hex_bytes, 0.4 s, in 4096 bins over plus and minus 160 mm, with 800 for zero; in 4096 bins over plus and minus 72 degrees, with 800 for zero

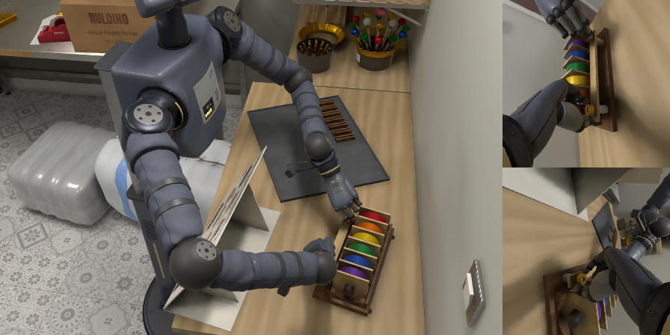R 145 1091 744, 42 89 15, -33 0 94, 15, tips 15 24 124, 15 64 125, 6 43 74, -10 40 66, -21 39 60. L 228 1092 925, 43 90 6, -14 0 99, 10, tips 15 -30 124, 15 -67 125, 7 -43 74, -10 -40 66, -21 -39 60. Base. Camera 1170, -3 69 72, 100 4 0

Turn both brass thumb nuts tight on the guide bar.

7FF8127FE8F58029EDDF880181D8018038088008008008008008008007FC80D7FE81081580295380FACCFFF81B7177A682F9457A18018017DC8008007D980A7FE7D6800800800
